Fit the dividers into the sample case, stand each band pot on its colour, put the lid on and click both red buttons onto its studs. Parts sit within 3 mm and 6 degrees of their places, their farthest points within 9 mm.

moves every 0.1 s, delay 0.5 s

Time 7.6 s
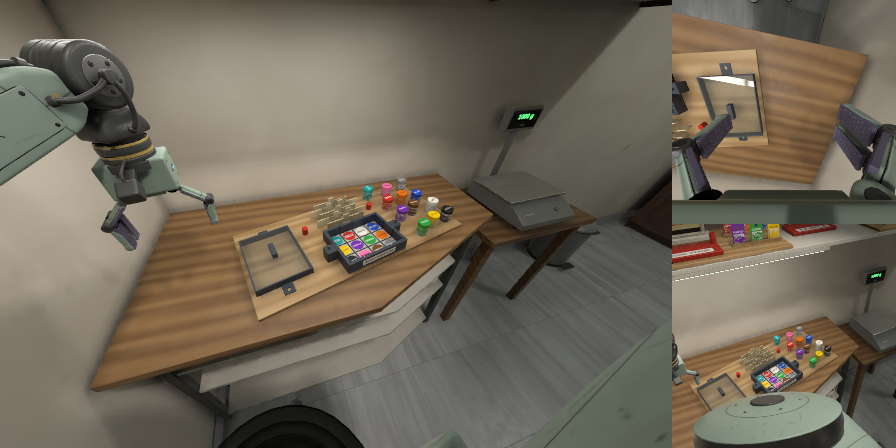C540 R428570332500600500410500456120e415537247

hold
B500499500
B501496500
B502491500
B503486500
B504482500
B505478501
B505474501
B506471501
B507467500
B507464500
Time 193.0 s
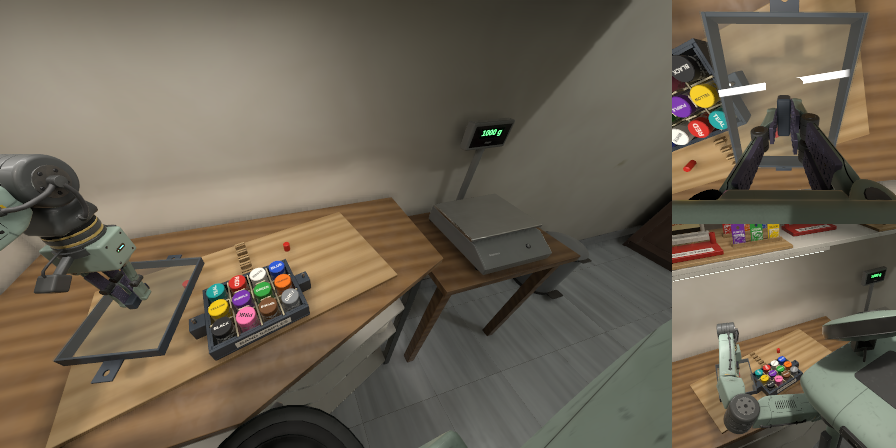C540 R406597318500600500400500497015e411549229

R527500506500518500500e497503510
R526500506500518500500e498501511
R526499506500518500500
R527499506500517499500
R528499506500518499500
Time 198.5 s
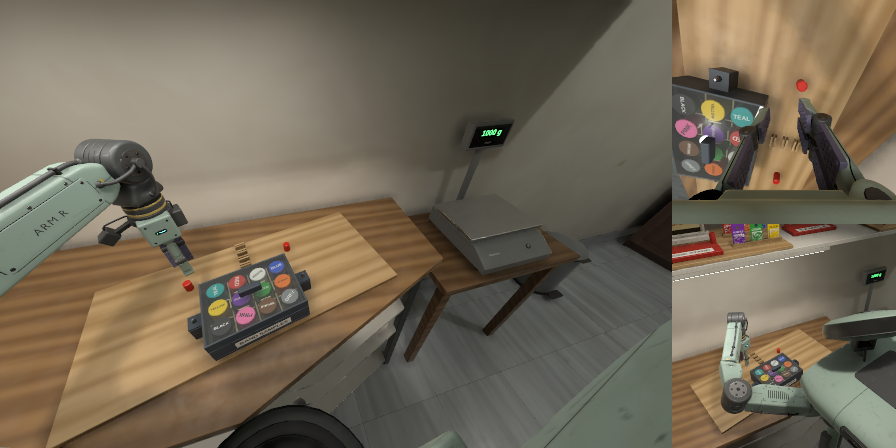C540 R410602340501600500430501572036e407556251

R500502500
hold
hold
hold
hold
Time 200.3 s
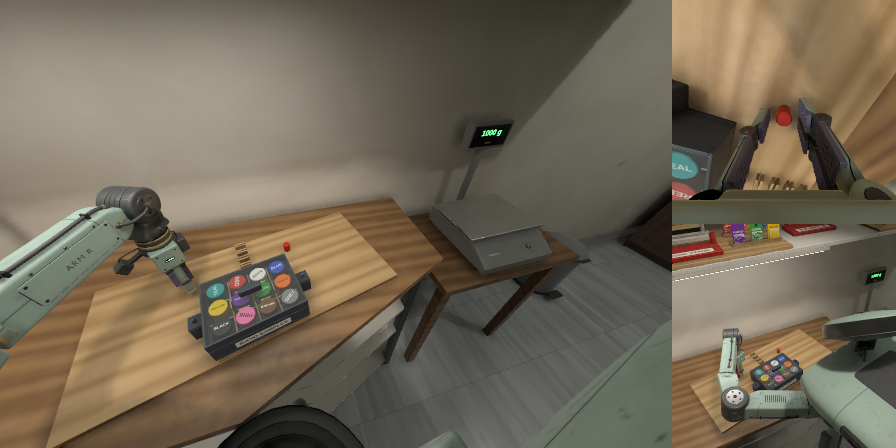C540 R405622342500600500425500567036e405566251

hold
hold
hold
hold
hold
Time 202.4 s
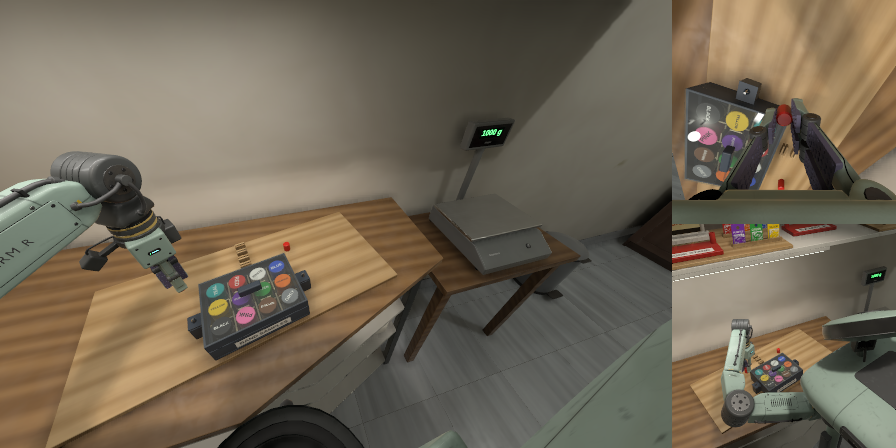C540 R421600322499600501425499567018e409553232

R500501500
hold
hold
hold
hold
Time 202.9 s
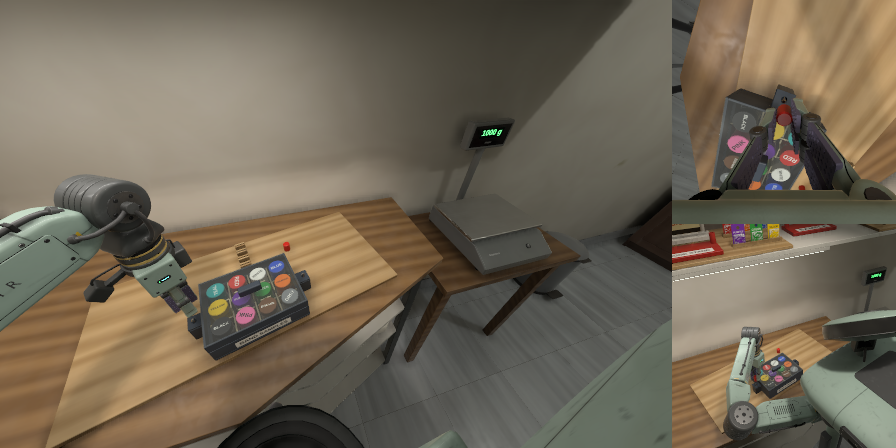C540 R427603314500600500425500566018e410555227

R499504498
R498507497
R498509497
R499510498
R499511499
R499513499500499500500
R500513499
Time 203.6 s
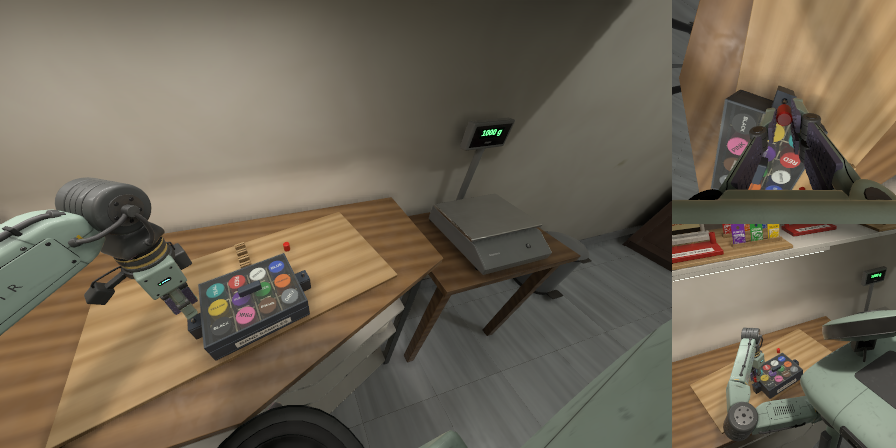C540 R427605314500600500425500567018e410556226

R500511500
R500513500e499504498
R500517500e499504498
hold
R500516500
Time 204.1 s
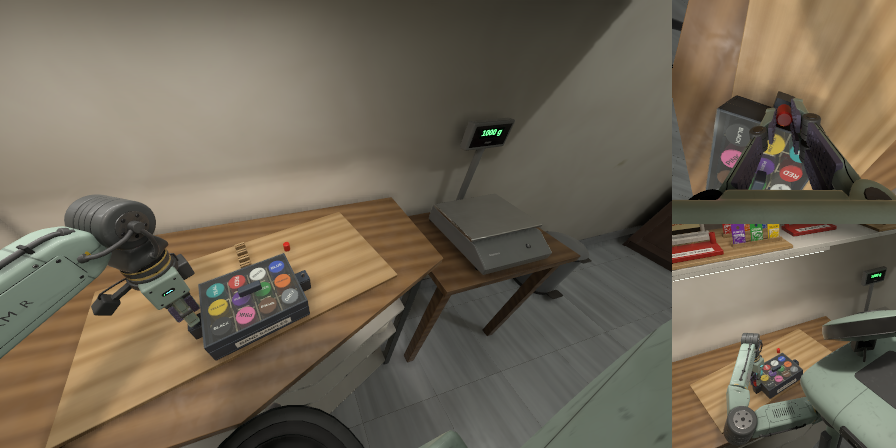C540 R426611313500600500425500566018e409559225

hold
hold
R500509500
R500502500
R500500500
R500498500
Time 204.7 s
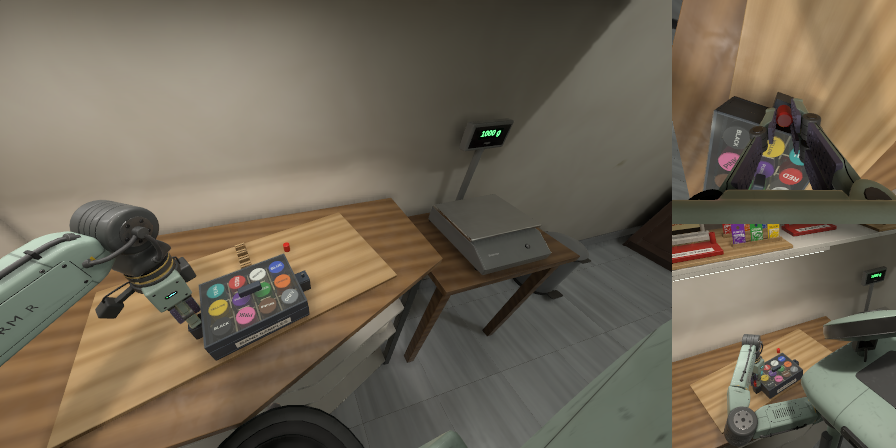C539 R426612314499600500425499566018e409559225

hold
hold
R500499500500500500510
R500500500500500500507
hold
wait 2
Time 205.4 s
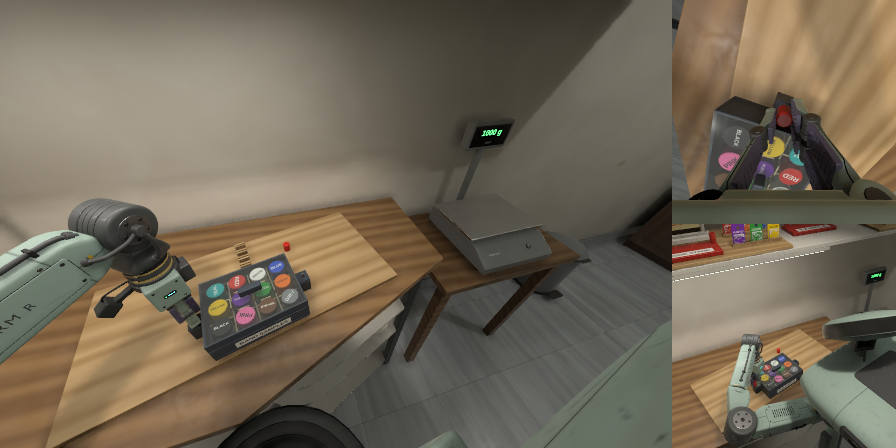C540 R426611313500600500425500566018e409559225

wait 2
R500492500
R500482500
R500477500e503488500
R501476501500501500511e503487502
R506480510500504500500e500489512
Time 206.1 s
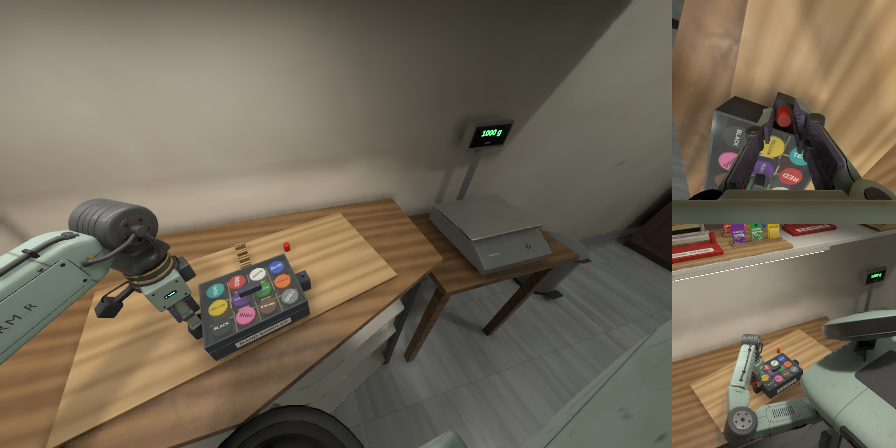C540 R426611313500600500425500566025e409559225

R513485521500507500500e497491525
R519492533500509500500e496492538
R523496540500511500500e496493546
R525499543500512500500e498495550
R525500543500512500500e501496550
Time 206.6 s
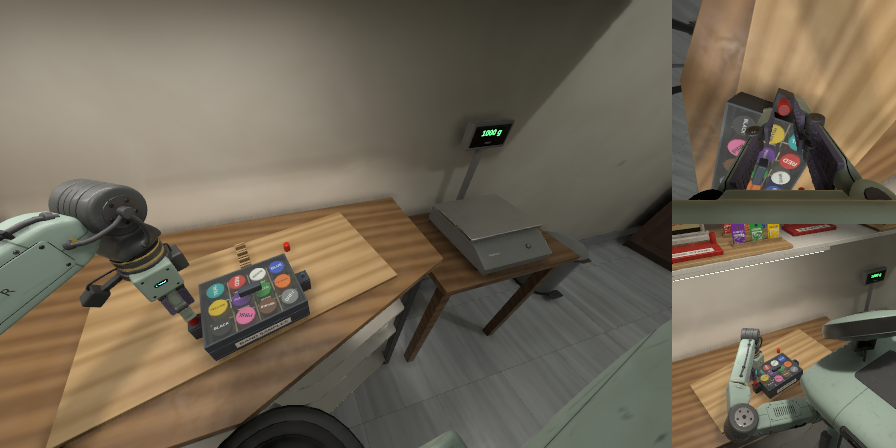C540 R426601314500600500426500567026e410554227

R525500543501512500500e503499549
R525500543501511500500e506499548
R525501544501512500500e509500549
R525501543501512500500e512500547
R525501542501512500500e515501546
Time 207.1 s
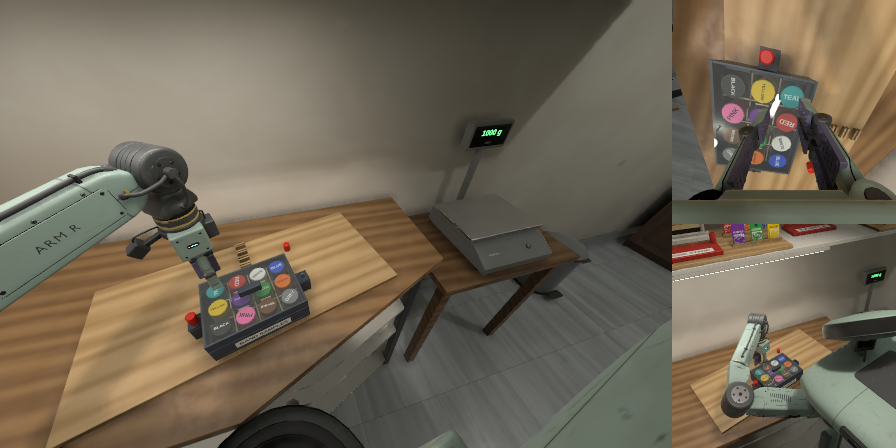C540 R440597336500600499442500582036e409550252

R525502542501511500500e517503545
R524509541501511500500e517507542
R521518538501512500500e516511538
R515527528500511500500e511515527
R509531517501509500500e505517517
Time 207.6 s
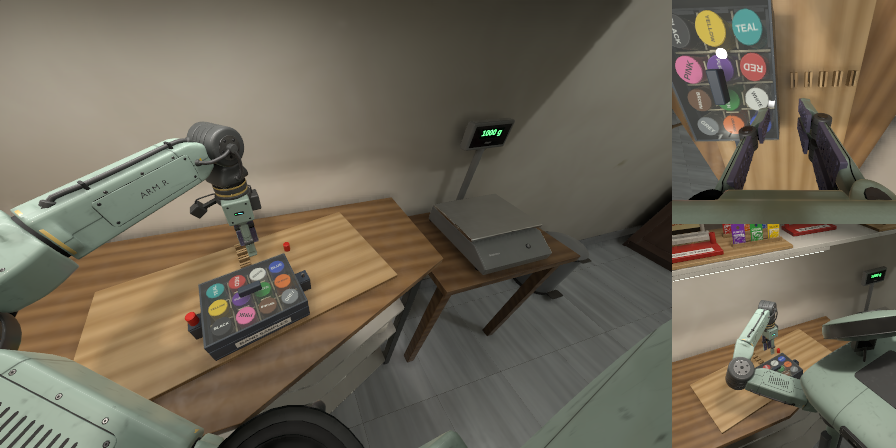C540 R452598357500600500460500592036e415550279

R504527508501506500500e500515507
R501518502501504500500e498510502
R500510500e498504499
Re499501499
hold
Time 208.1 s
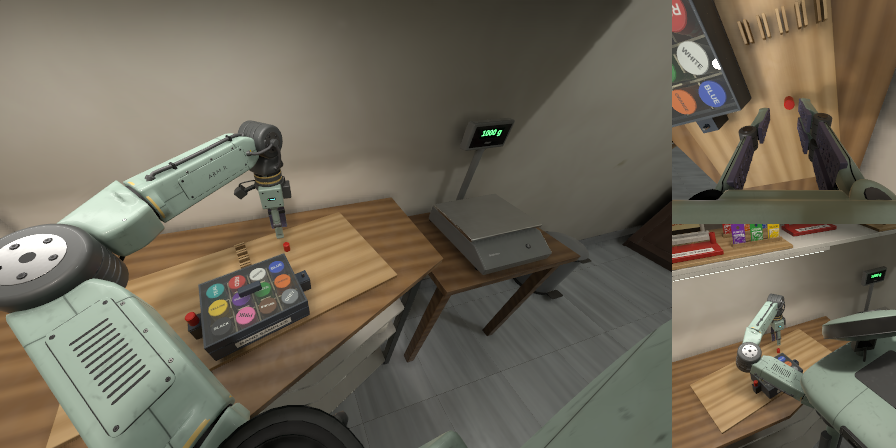C540 R463607376500600499480501598036e423556297

hold
hold
hold
hold
R500506500
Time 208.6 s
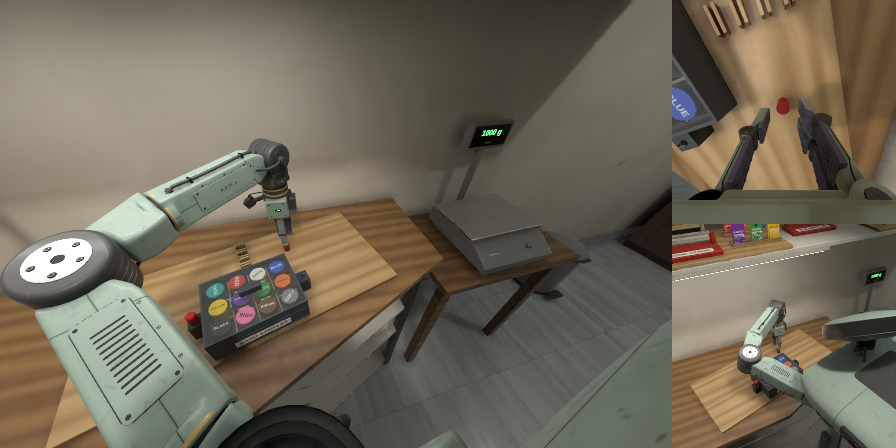C540 R464613377500600500485500599036e422559298

R500513499
R500516499
R500515500
R500512500
R500508500
R500504500
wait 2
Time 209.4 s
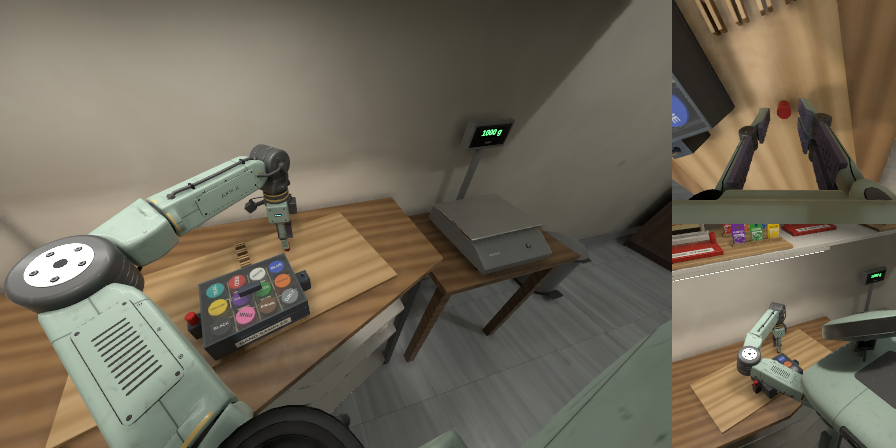C540 R464618377500600500485500599036e421562298

R500500500499500500464
hold
hold
hold
hold
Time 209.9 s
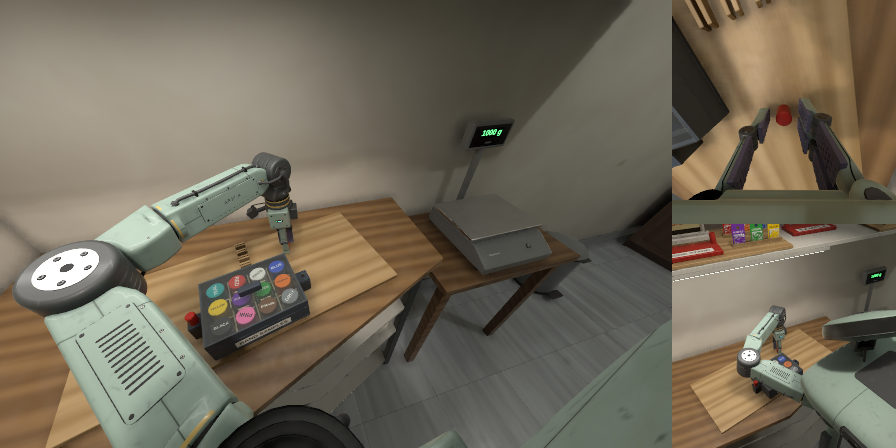C540 R464622377500600500485500599036e421563298

hold
hold
hold
hold
hold
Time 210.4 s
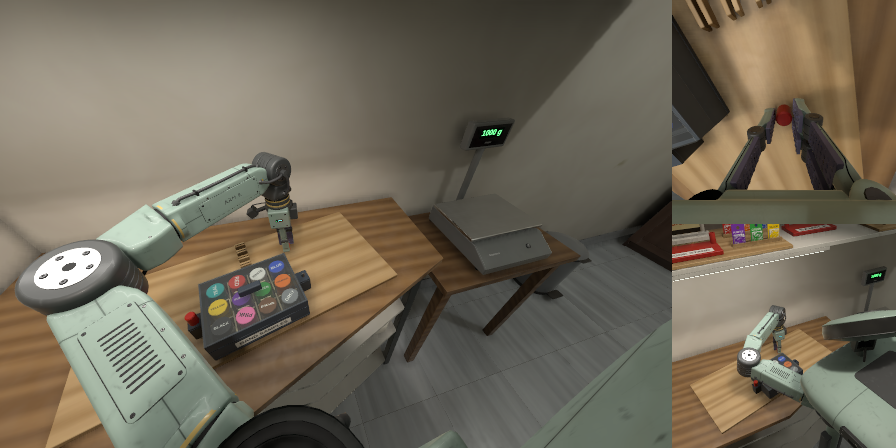C540 R464622377500600499485501599019e421563298

R500495500
R500489500e500492497
R500483500e501488497
R501477499
R504466494
R508459485e501479491
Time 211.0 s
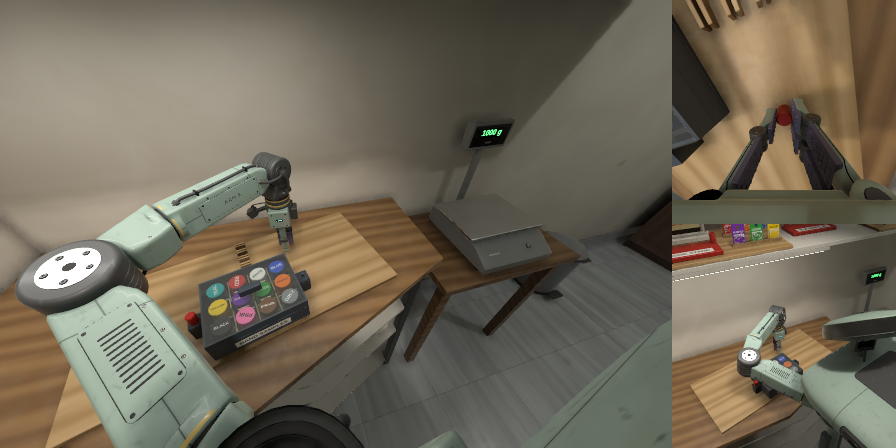C540 R464621377500600499485501599018e421563298

R515464472e497479484
R521478462e493485480
R524490457e491490479
R525497455e491494480
R524503458e493496483
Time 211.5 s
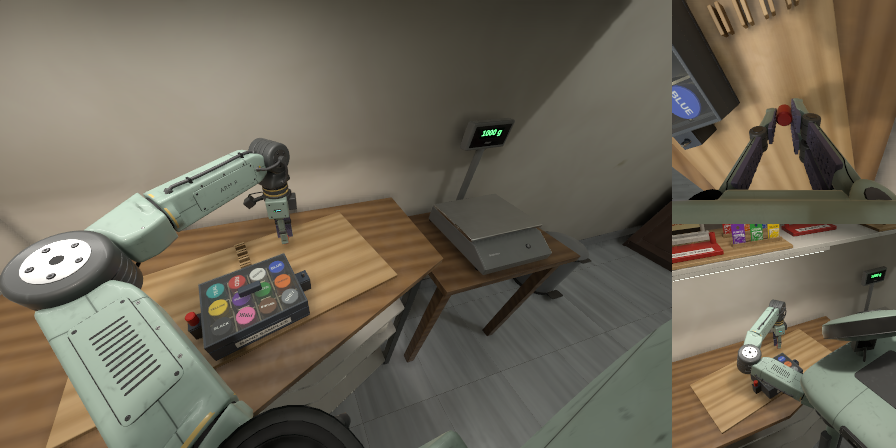C540 R466608375500600500485500599018e422555296

R522506462e494498486
R515508473499500499500e495501490
R509509484
R504506493
hold
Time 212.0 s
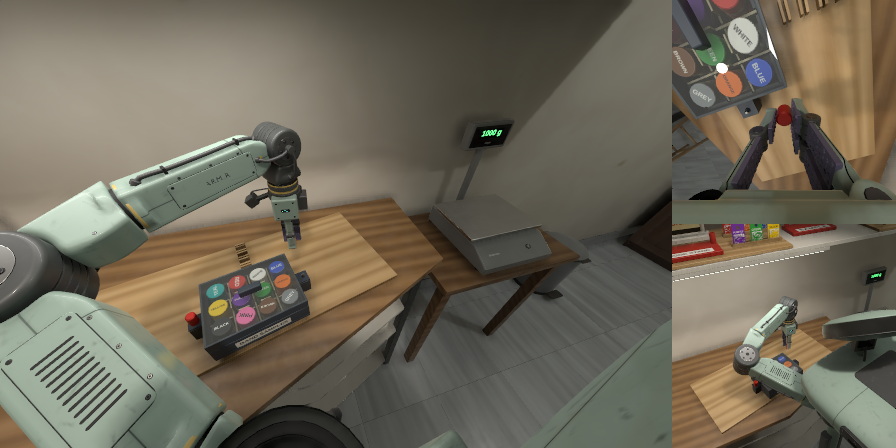C540 R478600352499600500485499599018e418549285

hold
hold
hold
hold
hold
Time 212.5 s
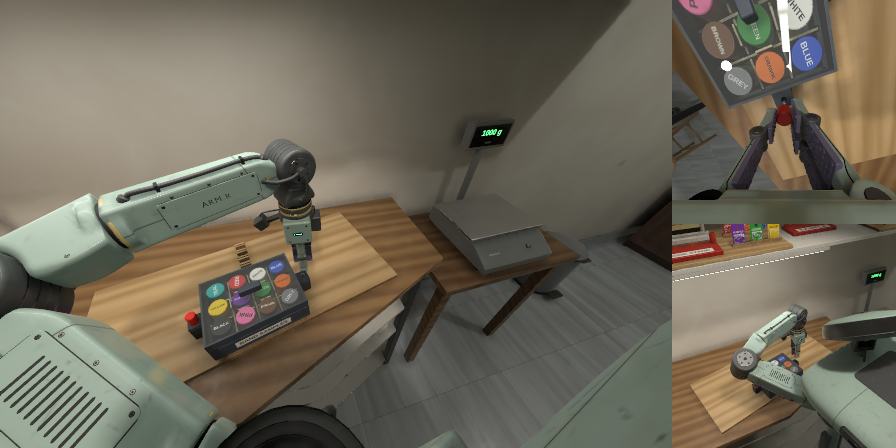C540 R483603343500600500485500599018e417549282

R499505500
R498509500
R497510499
R497510499501501500500
R498512500
R499514500
R500513500
R500511500e500500500
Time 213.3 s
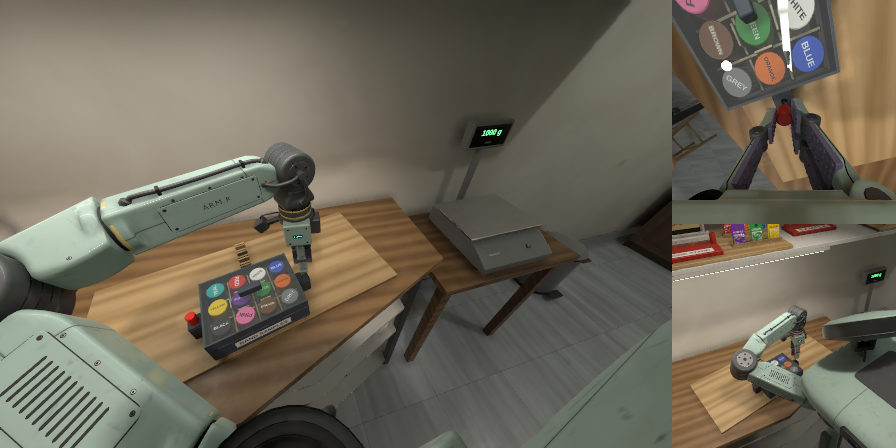C540 R482605343500600499485501599018e416551282

R500513501e499502500
R500517501
R500517501
hold
hold
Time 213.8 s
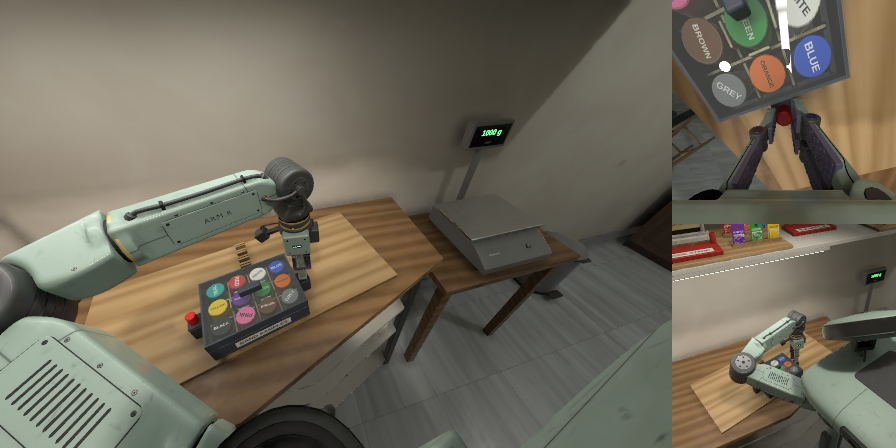C540 R481611343500600500486500599018e415553282

R500509501
R500503501
R500500501
R500499501
hold
hold
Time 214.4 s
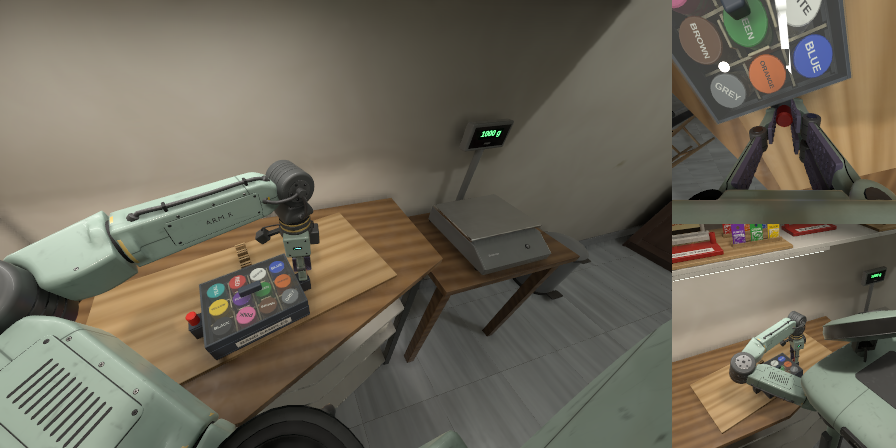C539 R481612344500600501486499599018e415554283

R500499501500500500510
R500500501500500500507
hold
hold
hold
hold
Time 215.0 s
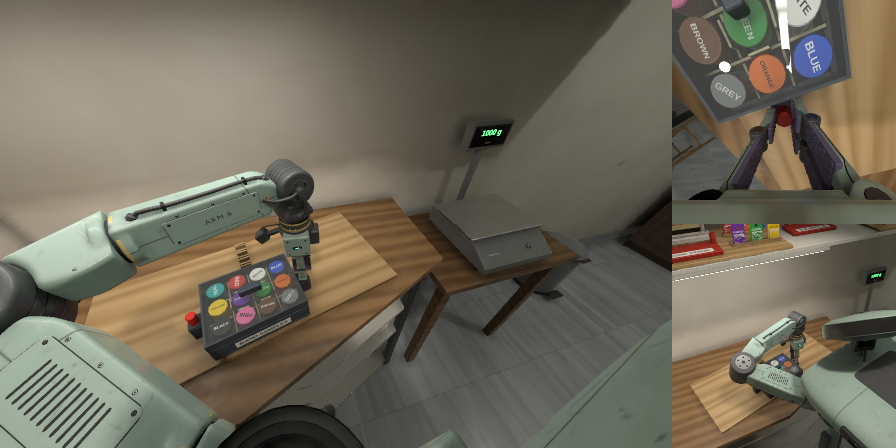C540 R481611343500600500486500599018e415554282

hold
R500489499
R500477499e503488497
R501464497e505481495
R503457494500500500540e506480495
R504457491500500500540e506481494
R505464489500500500540e506483495
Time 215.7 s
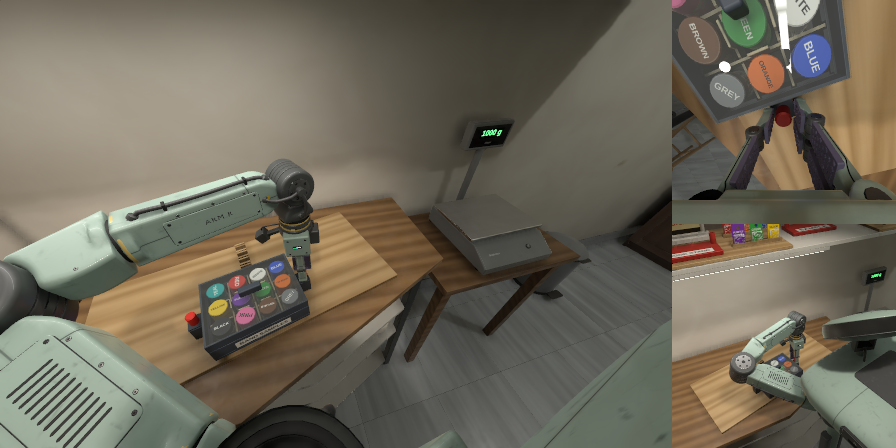C540 R482610343500600500486500599025e415553282

R505473490500500500540
R504483493499500500540
R502492496499500500540
R501498499499500500540
R500500500500500500540
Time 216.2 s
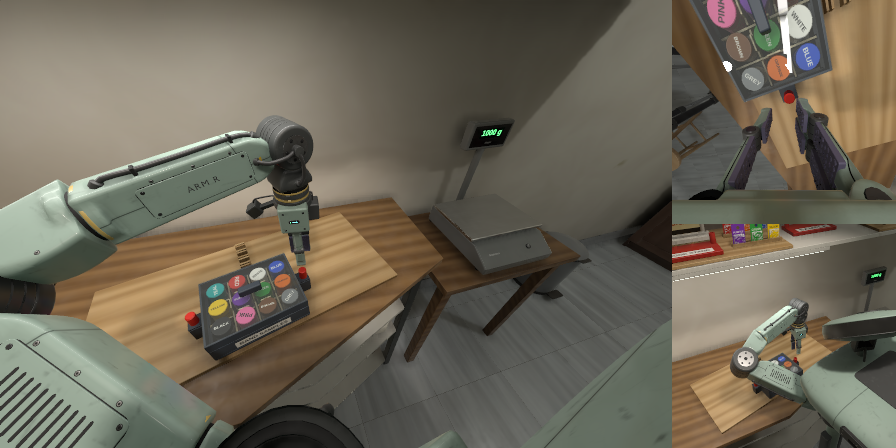C540 R483589339500600501486499599038e418543279

R500500500500500500540
R500500500500500500538
hold
hold
hold
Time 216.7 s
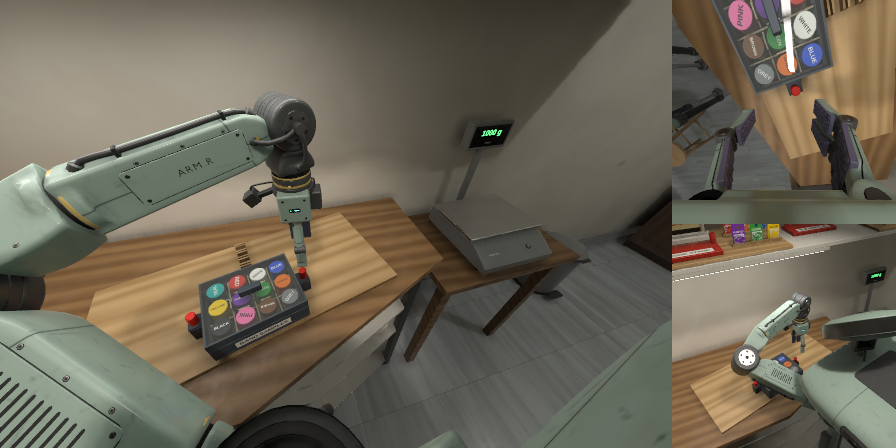C540 R484584337500600500486500599082e418541278

hold
hold
hold
hold
hold
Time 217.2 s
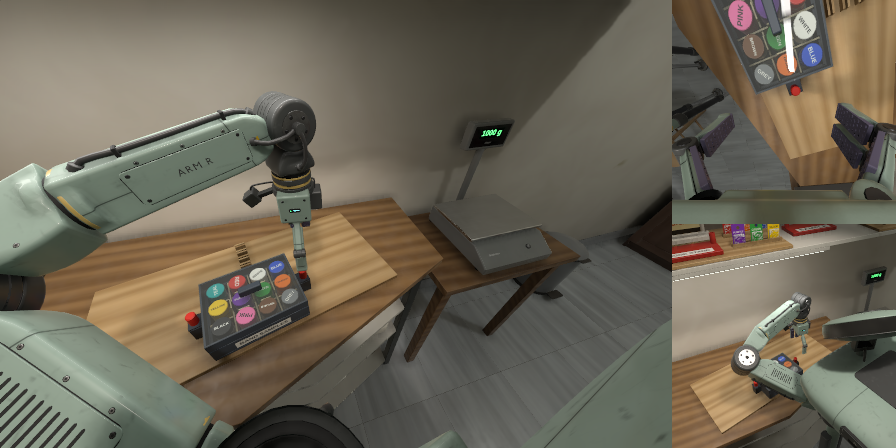C540 R484584337500600500486500599120e418541278

hold
hold
hold
hold
hold
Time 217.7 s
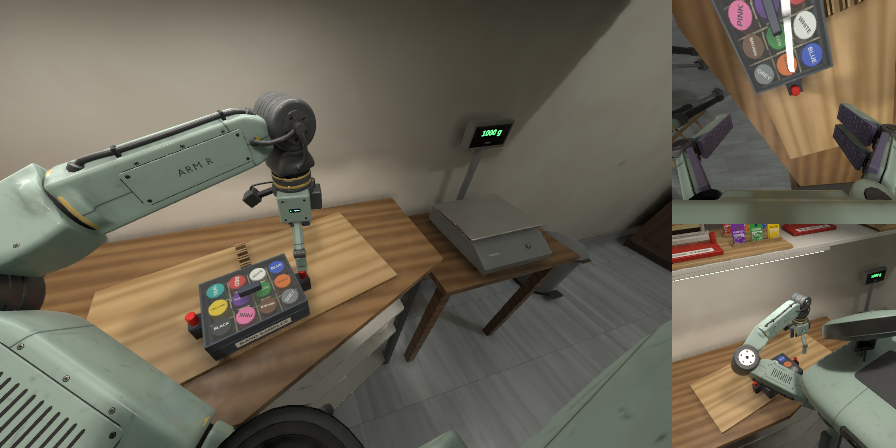C540 R484584337500600500486500599119e418541278

hold
hold
hold
hold
hold
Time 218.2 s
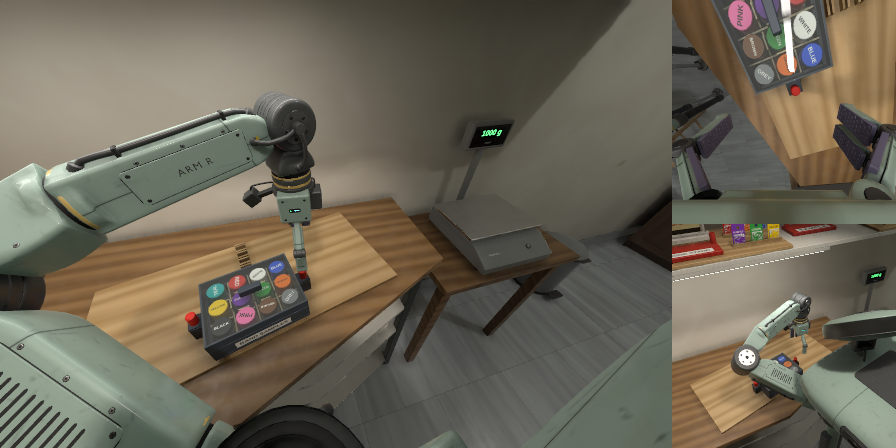C540 R484584337500600500486500599119e418541278

done
